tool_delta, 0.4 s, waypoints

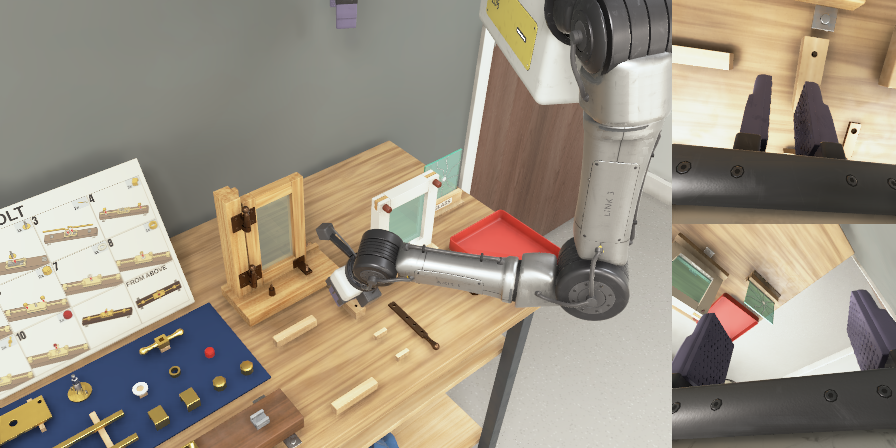R 12 540 1274, 0 100 0, -12 0 99, 94. L 14 903 857, -31 87 38, 81 3 59, 22. Camera 977, 0 65 76, 100 0 0

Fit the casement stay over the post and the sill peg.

R500500500 L418593472498439503500
